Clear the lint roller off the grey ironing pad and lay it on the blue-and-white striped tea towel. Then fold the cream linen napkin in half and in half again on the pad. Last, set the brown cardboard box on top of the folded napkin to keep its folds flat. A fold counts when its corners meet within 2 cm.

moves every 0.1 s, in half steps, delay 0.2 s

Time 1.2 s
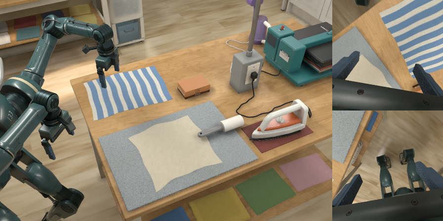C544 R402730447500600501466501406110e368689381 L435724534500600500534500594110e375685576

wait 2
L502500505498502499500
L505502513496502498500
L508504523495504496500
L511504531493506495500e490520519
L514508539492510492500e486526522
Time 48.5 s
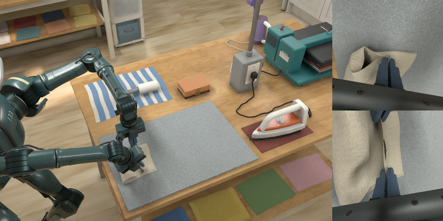C544 R469775458533586539580453537003e383708411 L460774481506599487591500542002e416712551

Re501504492
hold
hold
hold
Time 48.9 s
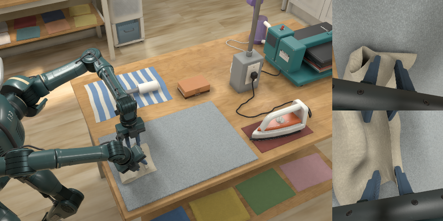C544 R469775458533586538580453537030e384708411 L459774481506599487591500542030e416712551

hold
R502498501 L502498501
R512488507502500494500e503508497 L515486506
R525474513505500489500e504514495 L526472511
R526458511505500487500e504508491 L524458510
R517446507504500491500e498496488 L517446507
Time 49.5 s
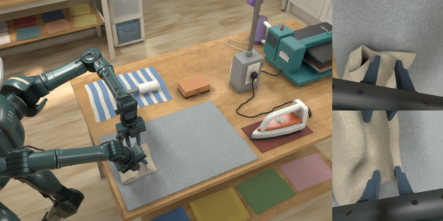C544 R471773460535585539579451536030e384710410 L462772482506599487591500542030e416711551

R507444503502500494500e495490487 L509444504
R504452502502500496500e495488491 L504452502
R502472501e498494495 L500472500
R502490501501500498500
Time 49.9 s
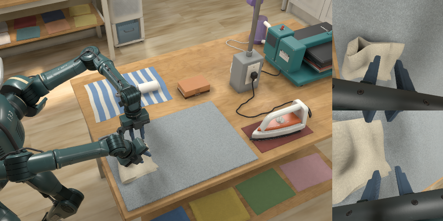C544 R474763461540582541576445535030e384709408 L464763484506599487591500542030e416708550

L500500500
hold
R498502499500500500470
R494520500
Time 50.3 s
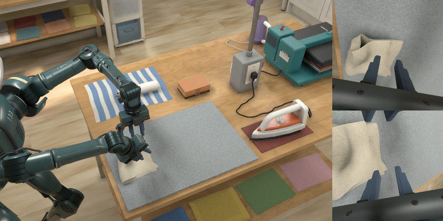C544 R475760461541581542575444535030e384708407 L465759484506599487591500542030e415707550

R489542500
R487558501501500498500
R486558498
R487552499501500498500
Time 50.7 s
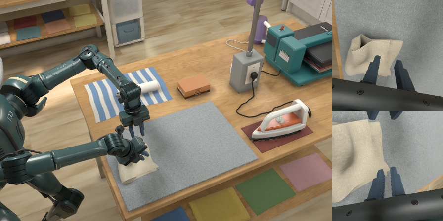C544 R473765461541581542575444535004e384709405 L465759484506599487591500542030e415707550

R491544501
R496536500
R498526499
R505514504
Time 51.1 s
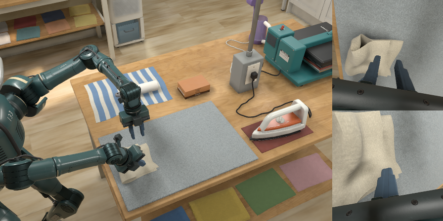C544 R471776461542580542574443534000e384712403 L465759484506599487591500542030e415707550

R509506508e502522505
R511502509e503522508
R511502505e504516510
R507502503
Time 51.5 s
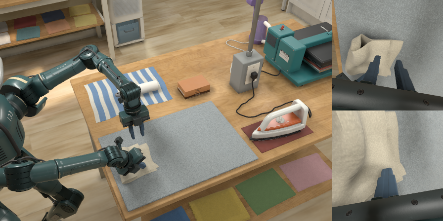C544 R472778461542580542574443534000e385715403 L464759484506599487591500542030e415707550

hold
hold
R502482501 L513492525506510492540
R502464496 L528482551510522482540
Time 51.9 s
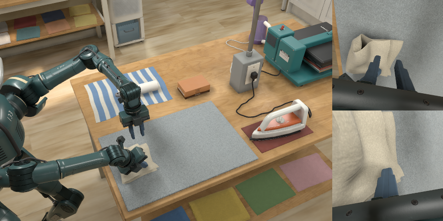C544 R473778462542580542574443534000e385717405 L464759484506599487591500542030e415707550

R500452470504496500500 L539476573513530475540
R498454438508494501500 L544472580514534471540e472498545
R499458410512494503500 L546472582515536469540e469500548
R498464402512492503500 L546474582517536470540e470506546
